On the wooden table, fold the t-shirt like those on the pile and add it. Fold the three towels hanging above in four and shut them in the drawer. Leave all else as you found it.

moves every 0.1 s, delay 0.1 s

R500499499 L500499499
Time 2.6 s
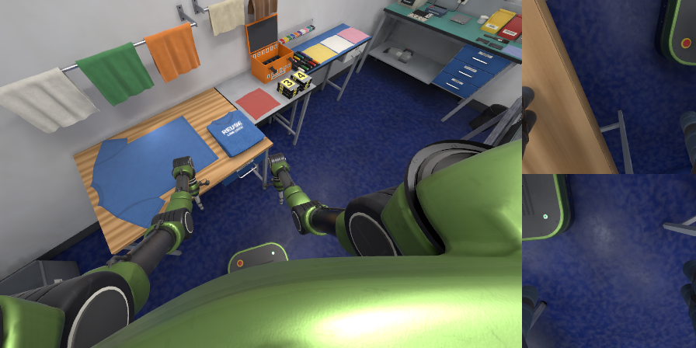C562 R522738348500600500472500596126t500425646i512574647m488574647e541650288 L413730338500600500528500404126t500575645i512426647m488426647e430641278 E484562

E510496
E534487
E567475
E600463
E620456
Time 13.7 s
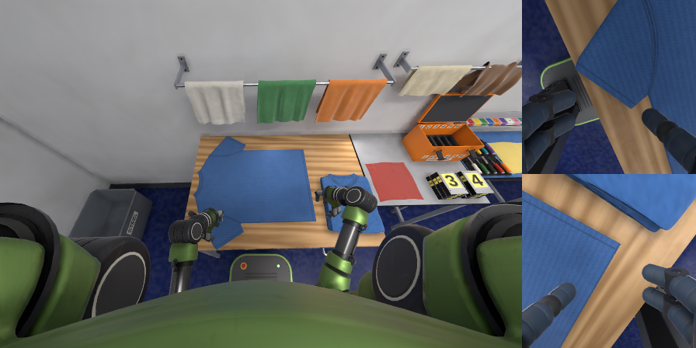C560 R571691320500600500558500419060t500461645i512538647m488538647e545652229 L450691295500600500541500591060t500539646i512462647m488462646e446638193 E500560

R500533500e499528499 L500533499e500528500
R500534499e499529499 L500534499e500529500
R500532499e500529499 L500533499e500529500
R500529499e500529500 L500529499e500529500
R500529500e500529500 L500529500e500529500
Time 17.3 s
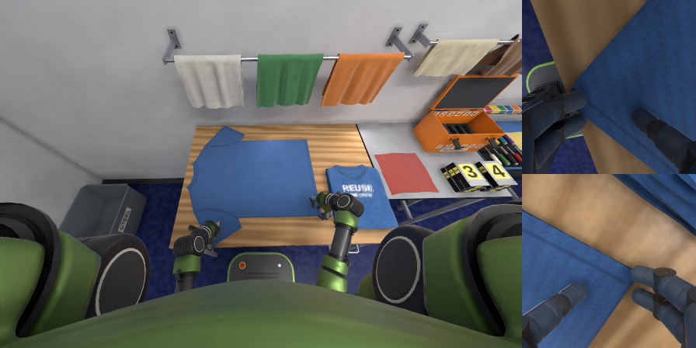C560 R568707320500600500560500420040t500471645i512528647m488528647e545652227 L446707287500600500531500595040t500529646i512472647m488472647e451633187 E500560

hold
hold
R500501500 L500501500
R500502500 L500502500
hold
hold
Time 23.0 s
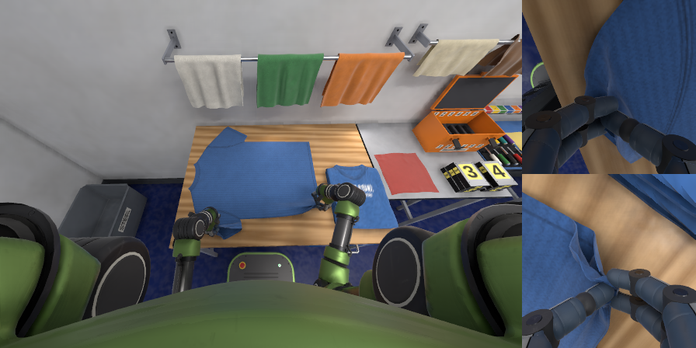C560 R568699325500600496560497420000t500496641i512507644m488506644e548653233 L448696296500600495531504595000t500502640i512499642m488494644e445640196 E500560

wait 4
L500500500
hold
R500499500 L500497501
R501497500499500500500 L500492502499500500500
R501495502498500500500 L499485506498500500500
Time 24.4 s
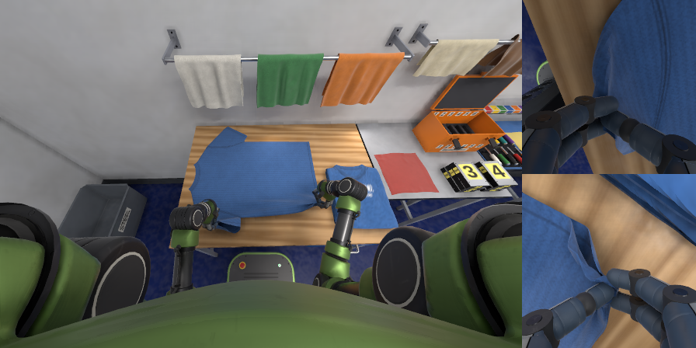C560 R568696327500600492560493420000t500496641i512507644m488506644e550654237 L448687301500600492531508595000t500502640i512499642m488494644e445644204 E500560

R502491508496500500500 L498474523496500500500
R502492509496500500500 L498476525496500500500
R502493509496500500500 L499478527496500500500
R501493509496500500500 L499480528496500500500
R501494509496500500500 L499482529496500500500
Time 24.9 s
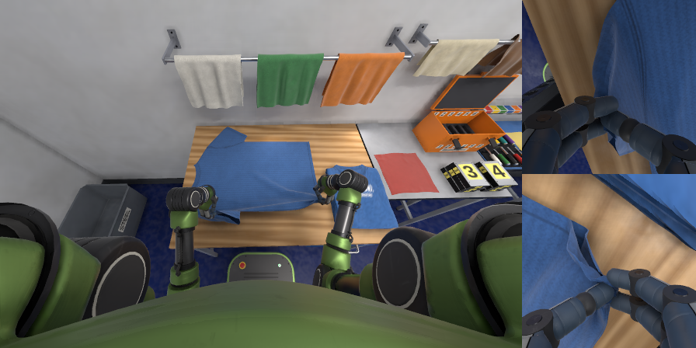C560 R569693330500599486560489421000t500496641i512507644m488506644e553654244 L447678310500599486531513594000t500502640i512499642m488494644e445651220 E500560

R501494509496500500500 L498483530496500500500
R501495510497500500500 L498485530496500500500
R501495510497500500500 L498486531497500500500
R500496510497500500500 L499487531497500500500
R500496510497500500500 L499488532497500500500
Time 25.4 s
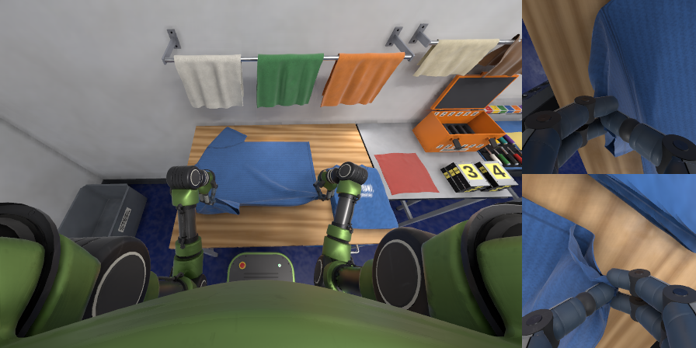C560 R569691333500598481560485421000t500496641i512507644m488506644e555655250 L446672321500598481531518593000t500502640i512499642m488494644e444654239 E500560

R500496510497500500500 L499490533497500500500
R501497511496500500500 L498492533496500500500
R501498512496500500500 L498494533496500499500
R500498513496500500500 L499496533
R500499513497500500500 L499499534497500500500
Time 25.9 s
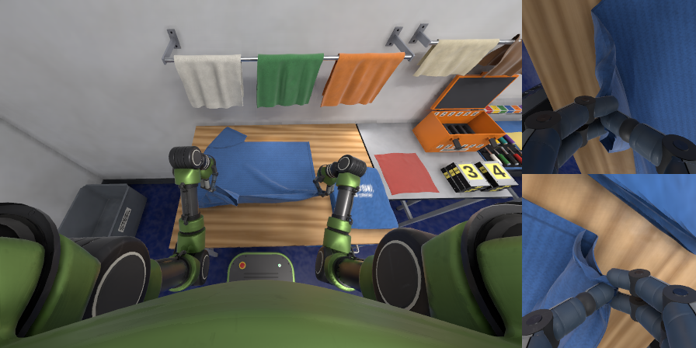C560 R570690338500597477560481422000t500496641i512507644m488506644e557654257 L446668334501597476531522592000t500502640i512499642m488494644e443654257 E500560

R500500514497500500500 L499501534497500500500
R500502514497500500500 L499503533497500500500
R500502515496500500500 L499506533497500500500
R500503514 L499508529497500500500
R500503512497500499500 L499509523497500500500
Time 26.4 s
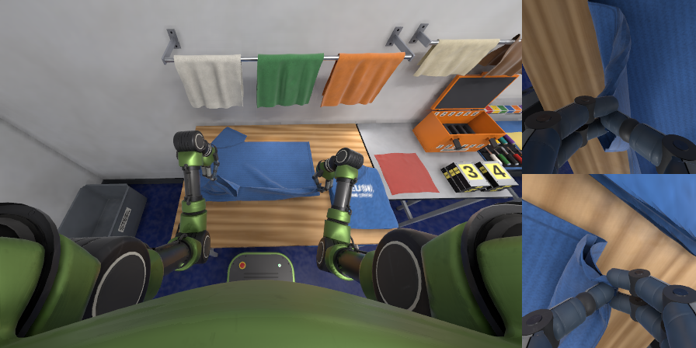C560 R570691343500596472560477423000t500496641i512506644m488506644e558653264 L445669347501596472531526591000t500502640i512499642m488494644e442651270 E500560

R500503508 L500507515
L500504508
hold
hold
hold
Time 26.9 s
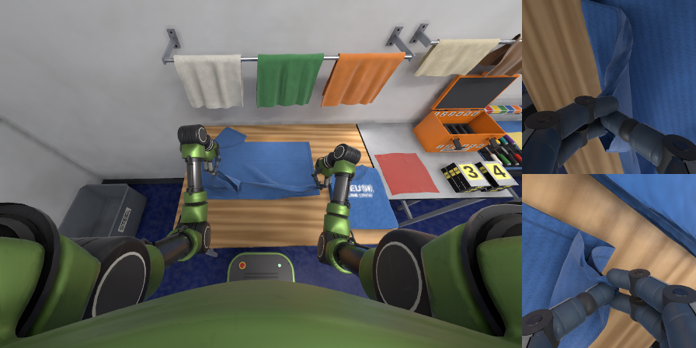C560 R570692346501595469559475424000t500496641i512506644m488506644e559652268 L445671353501595469531529590000t500502640i512499642m488494644e442649276 E500560

hold
hold
hold
hold
hold
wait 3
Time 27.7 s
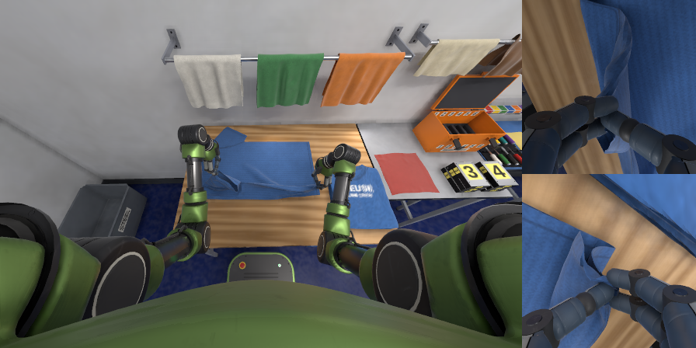C560 R570692346501595469559475424000t500496641i512506644m488506644e559652268 L445671353501595469531529590000t500502640i512499642m488494644e442649276 E500560

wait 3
R500500501499500500500 L499502503
R500502503 L499505508499500500500
R500504505498500500500 L499509515498500500500
R500505507497500500500 L499513521497500500500
R500506509497500500500 L499516524
R499507509496500500500 L499518525497500500500
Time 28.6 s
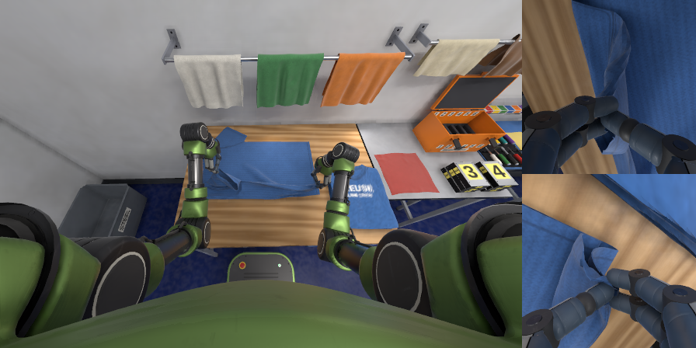C560 R570693348501594467560473424000t500496641i512506644m488506644e560651270 L445674358501594467531531590000t500502640i512499642m488494644e442648280 E500560

R499507509496500500500 L499518524
R499508508496500500500 L499519524497500500500
R500508508496500500500 L499521522497500500500
R500509508496500500500 L499522522497500500500
R500509508496500500500 L499523520497500500500
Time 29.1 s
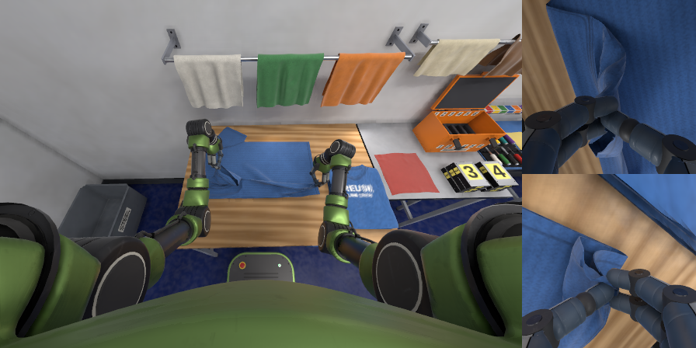C560 R569696352501592462560469426000t500496641i512506644m488506644e560650275 L445682368501593463531535588000t500502640i512499642m488494644e442645288 E500560

R500509507496500500500 L499524519497500500500
R500509507496500500500 L499525518
R500510506496500500500 L499526517497500500500
R499510506496500500500 L499527516497500500500
R499511506495500500500 L499528515496500499500
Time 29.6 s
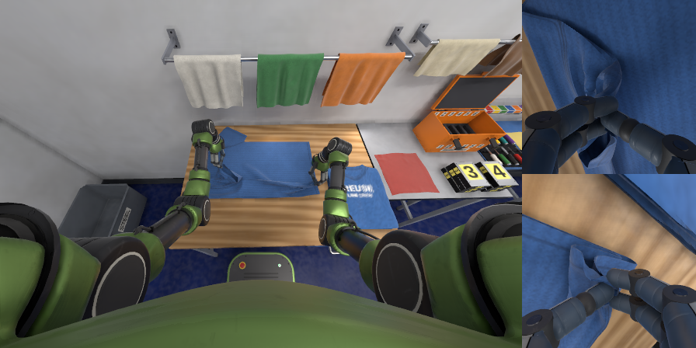C560 R569700355501590456560464428000t500496641i512506644m488506644e561648281 L444692375501591458531539586000t500502640i512499642m488494644e441640296 E500560

R499511506494500500500 L499529513497500499500
R500511506494500499500 L499528512497500500500
R500510505494500499500 L499524510498500500500
R500508503495500499500 L500519507498500500500
R500505501496500500500 L500512503
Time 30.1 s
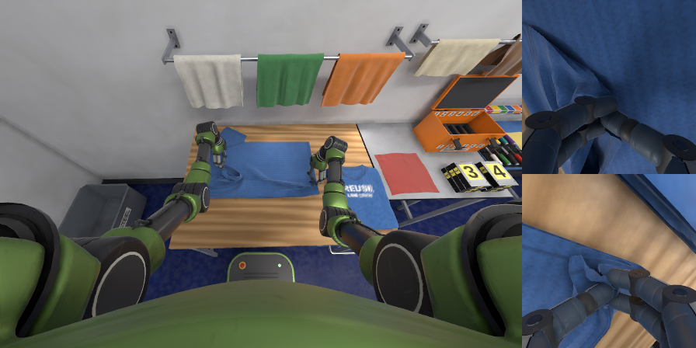C560 R569705357502586449559458431000t500496641i512506644m488506644e562645287 L444703380502589454532543584000t500502640i512499642m488494644e441634304 E500560

R500502500
hold
hold
hold
hold
hold
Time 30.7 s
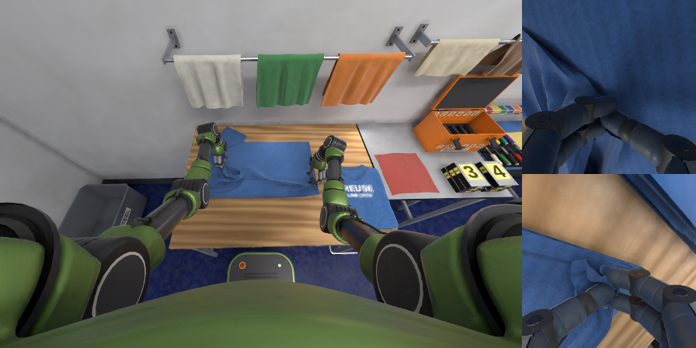C560 R569706357502585447559457432000t500496641i512506644m488506644e562643290 L444705381502588453532544584000t500502640i512499642m488494644e441632307 E500560

hold
L499498498
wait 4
Rt500522487i500481490 L500499499t500483490i500512494m500518491
R500499499501500500500t500521487m500483491 L500499500501500500500t500486492i500509495m500515493
R500499499502500500500t500515492i500487494m500488494 L500499501502500500500t500491496i500505498m500511496
R501499499503500500500t500500501i500499499m500500499 L500498502503500500500t500504502i500495502m500500499
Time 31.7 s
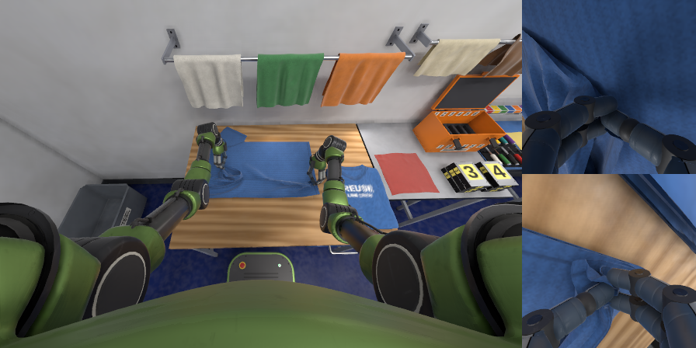C560 R569706357502585447559457432000t500496641i512507644m488506644e562643290 L444705381502589454532544584000t500502640i512499643m488494645e441632307 E500560

R501498499504500500500t500490504i500507502m500508502 L499498503503500500500t500513505i500487504m500492502
R501498498504500500500t500487504i500509502m500510503 L499498503504500500500t500514505i500489503
R500498498504500500500t500484504i500512502m500512503 L499497504504500500500t500516504i500488502m500489502
R500498498504500500500t500492501i500506501m500506501 L499497504504500500500t500507501i500494501m500495501
R500497499504500500500t500494500i500506500m500506500 L500497504504500500500t500506500i500493500m500493500
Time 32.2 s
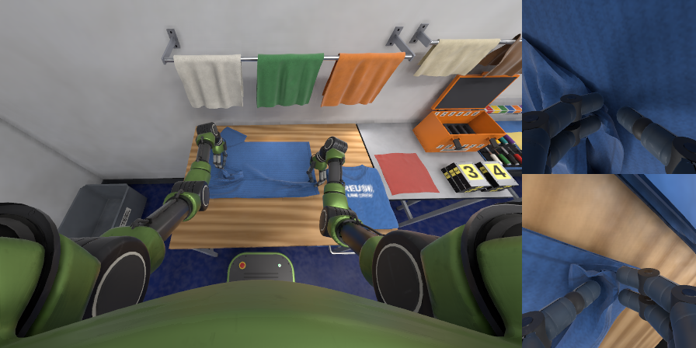C560 R569705357501587452559460430018t500481646i512517647m488517647e562645287 L444704383502591458532540586016t500518646i512485646m488484647e441633306 E500560

R500498499504500500500 L500498504505500500500t500502500i500496500m500497500
R500497500505500500500t500496500i500505500m500505500 L500498504505500500500t500505500i500493500m500494500
R500497501505500500500t500496500i500504500m500504500 L500497504505500500500t500503500i500496500m500496500
R500497502505500500500t500495500i500506500m500505500 L500497503505500500500t500506500i500494500m500494500
R499497503505500500500i500504500 L500497504505500501500t500503500i500497500m500497500
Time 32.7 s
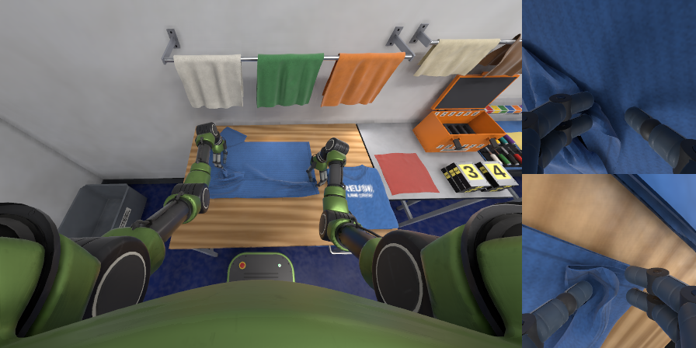C560 R570705358501590457559465428030t500475645i512523647m488523647e562646284 L443704385502593463532535588029t500524646i512477647m488477647e441634304 E500560

R499496503506500500500t500495500i500505500m500505500 L500496505506500501500t500506500i500494500m500494500
R499494504507500500500 L500494506507500500500
R500489506511500501500 L500488509511501500500
R500482510515500501500 L500482511514502500500
R500477513517500500500 L501476512517502500500
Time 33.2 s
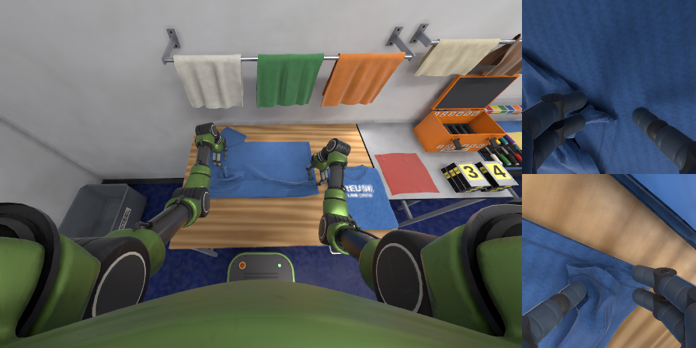C560 R569703360501594466560472425041t500470645i512528647m488528647e561647281 L444702388501596472532526591042t500530646i512471647m488471647e441636301 E500560

R499474515517500500500 L502472512517502500500
R499473518516500500500 L503472509516503500500
R499474519516500500500 L503473507514503500500
R499476522515500501500 L502476505513503500500
R500477523515500501500 L502478503511503500500
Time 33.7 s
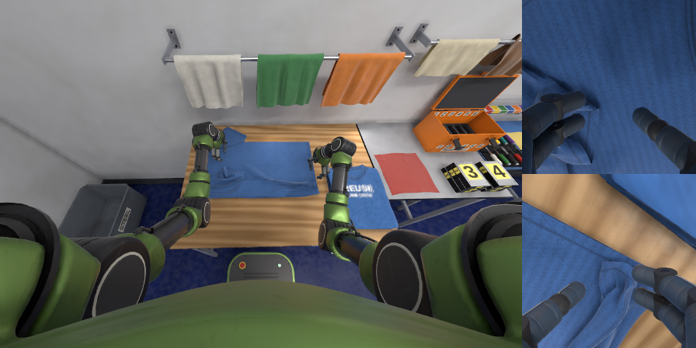C560 R569693367501599487560489421042t500470645i512529647m488529647e561649277 L444692393500600493535506593042t500530646i512471647m488471647e441641294 E500560

R500477524514500501500 L502480501510503500500
R500478523514500500500 L502481500509503500500
R499481521512500500500 L502485499508503500500
R499486517509500500500 L501488500506502500500
R499491511506500500500 L500493499504501500500
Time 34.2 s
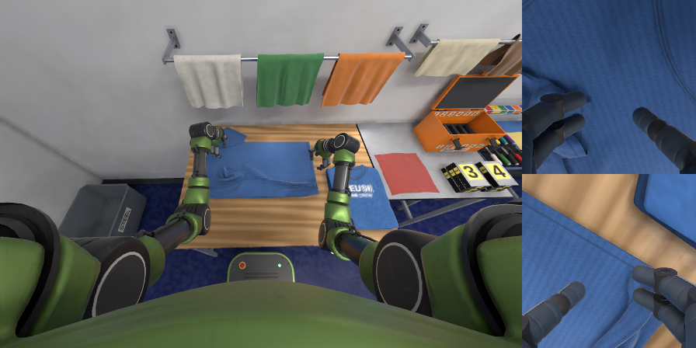C560 R569685377500600505560504420042t500470645i512529647m488529647e561649277 L445685394500600506539494592042t500530646i512471647m488471647e442644289 E500560

hold
hold
hold
L500499499
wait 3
R500499498
hold
hold
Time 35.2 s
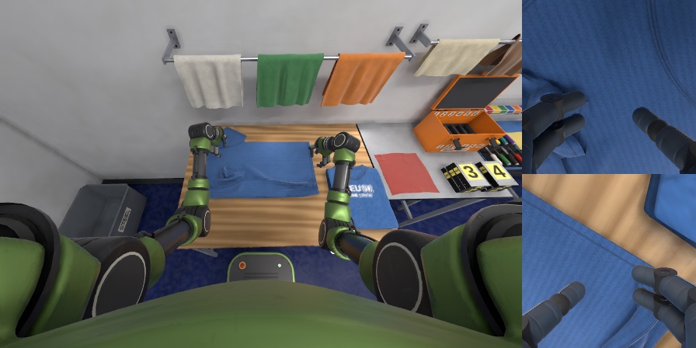C560 R569684379500600509560507420042t500470645i512529647m488529647e561649278 L445684394500600509539492592042t500530646i512471647m488471647e442645288 E500560

hold
B501500500
B508499502
B519498505
B530496507
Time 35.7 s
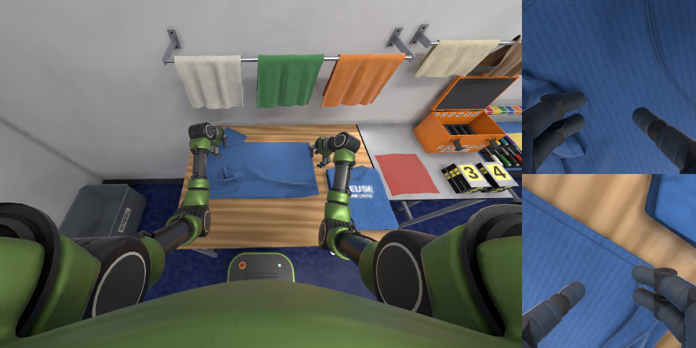C560 R569683380500600509560508420042t500470645i512529647m488529647e561649278 L445683395500600509539492592042t500530646i512471647m488471647e442645289 E500560

B532496507
B526496506
B514498503
hold
hold
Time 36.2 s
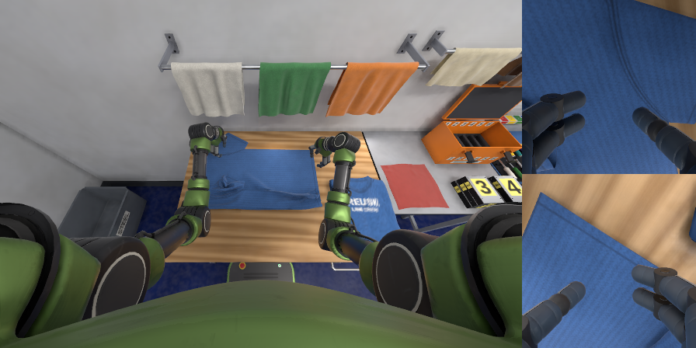C561 R569685377500600508560507420042t500470645i512529647m488529647e561649274 L445685392500600508539493592042t500530646i512471647m488471647e441644284 E500560

hold
hold
hold
hold
hold
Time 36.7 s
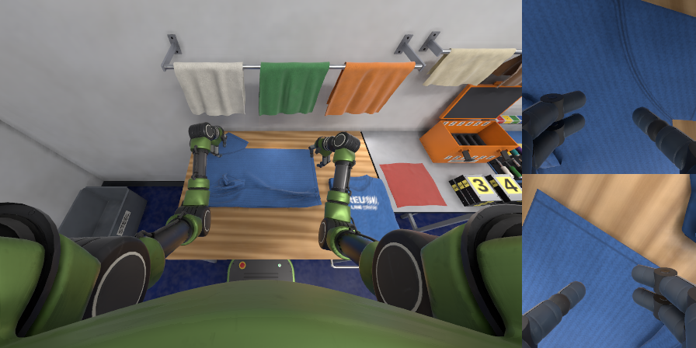C560 R569684379500600509560507420042t500470645i512529647m488529647e561649278 L445684394500600508539492592042t500530646i512471647m488471647e442644288 E500560

hold
hold
hold
hold
hold
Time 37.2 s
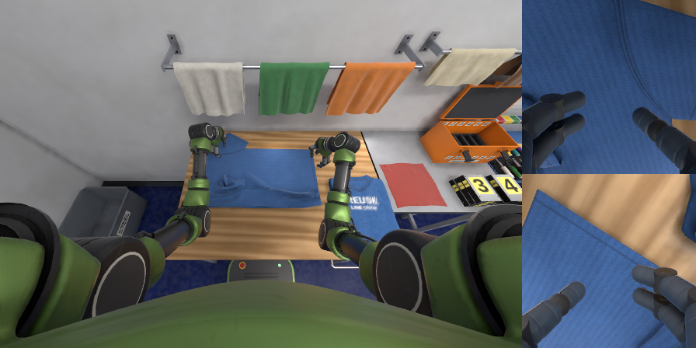C560 R569684379500600509560507420042t500470645i512529647m488529647e561649278 L445684394500600509539492592042t500530646i512471647m488471647e442645288 E500560

hold
hold
hold
R500498498e500503502 L500498498e500503502
Re501507504 Le500506503
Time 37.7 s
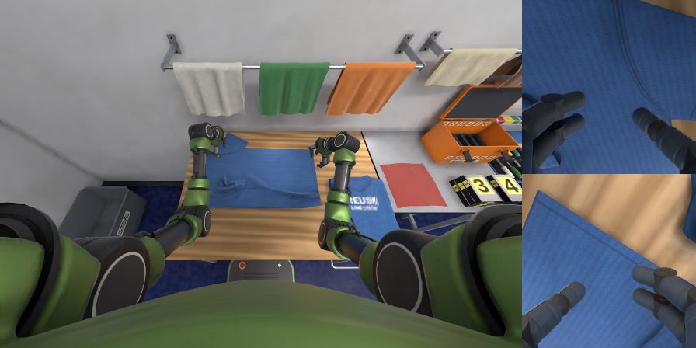C560 R569684379500600509560507420042t500470645i512529647m488529647e561649277 L445684394500600509539492592042t500530646i512471647m488471647e442645288 E500560

Re501511505 Le500511504
Re501514506 Le500514505
Re501517507 Le500517506
Re502520508 Le500519507
Re502522509 Le500521508
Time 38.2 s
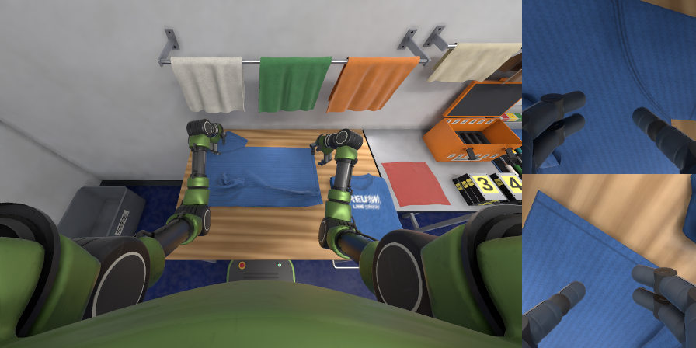C560 R569678379500600509560507420042t500470645i512529647m488529647e561648278 L445678394500600509539492592042t500530646i512471647m488471647e442643289 E500560

Re502523510 Le500523509
Re502524511 Le500523510
Re503524512 Le500523510
Re503524512 Le500523511
Re503523513 Le500523511
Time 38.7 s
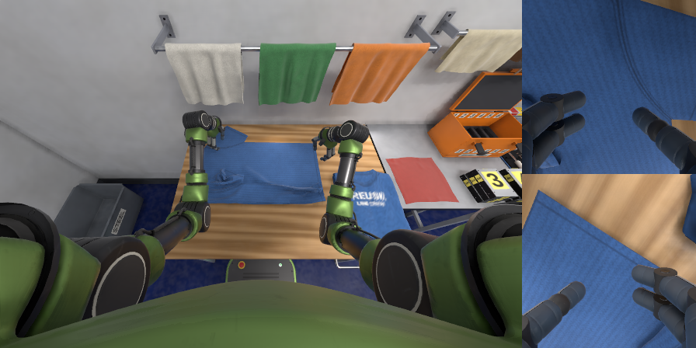C560 R569668379500600509560507420042t500470645i512529647m488529647e562646282 L445668394500600509539492592042t500530646i512471647m488471647e442642291 E500560

Re503523513 Le500522512
Re503522513 Le500521512
Re503519512 Le500519511
Re502516511 Le500516510
R500500499e502513509 L500500499e500513508
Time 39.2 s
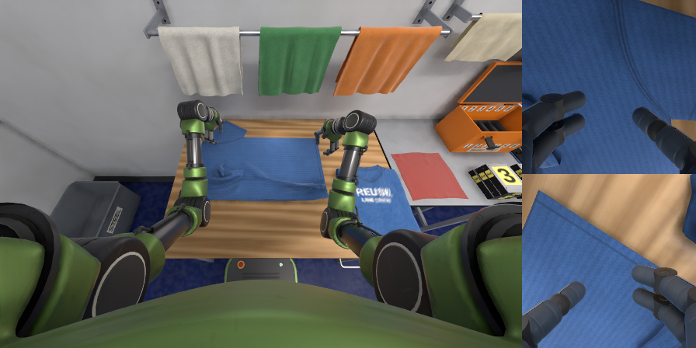C560 R569657379500600509560507420042t500470645i512529647m488529647e563645286 L445657394500600509539492592042t500530646i512471647m488471647e441640295 E500560

Re502510508 Le500510507
hold
hold
hold
hold
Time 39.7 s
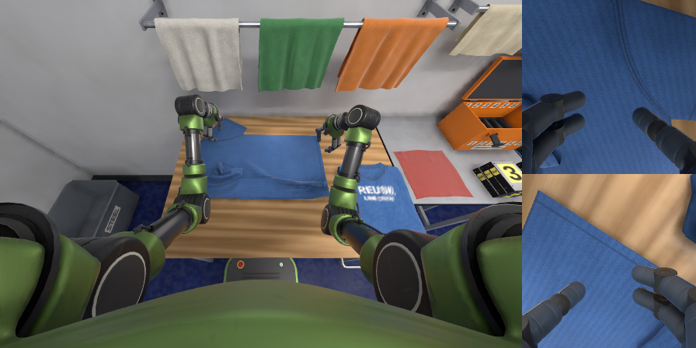C560 R569653379500600509560507420042t500470645i512529647m488529647e564644288 L445653394500600509539492592042t500530646i512471647m488471647e441639297 E500560

R500502502501497499500 L500502500501503502500
R500504506502494498500 L500503502502506504500
R500507511503490496500 L501506505504511507500
R501509515504487494500 L502508507505514509500
R501510518504484493500 L503509508506517511500
R501511519505483493500 L503510509506518512500
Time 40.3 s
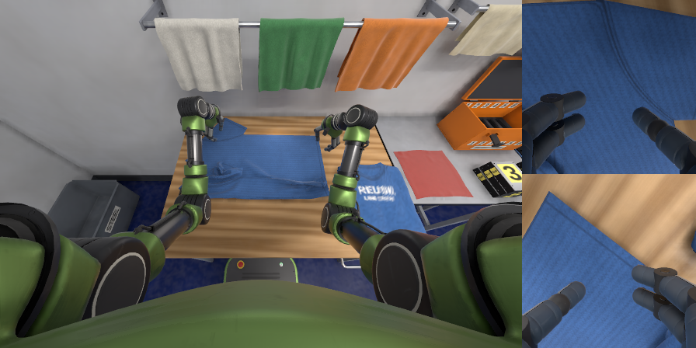C560 R569655383503599512568507427042t500470645i512529647m488529647e564644289 L446654396494599513550492586042t500530646i512471647m488471647e442640297 E500560

R501510519505482493500 L502510510507519512500
R501510518505483493500 L502509511507519512500
R501510517505483493500 L502509512507519512500
R501510516505483493500t500501500i500499500m500499500 L502509512507518512500
R501510516505482493500 L501509513506518512500
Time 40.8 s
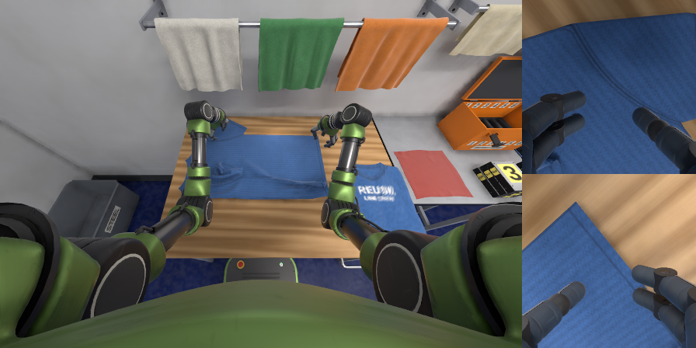C560 R570659390509598519583503445042t500470645i512529647m488529647e564642293 L446658401482596524571495571042t500530646i512471647m488471647e443640295 E500560

R501509515505482493500 L501508513506518512500
R501509514505482493500 L501508513507519512500
R501508514505482493500 L501508514507519512500
R500508514505482493500 L500509516507519511500
R500508515506482494500 L500509519507519510500
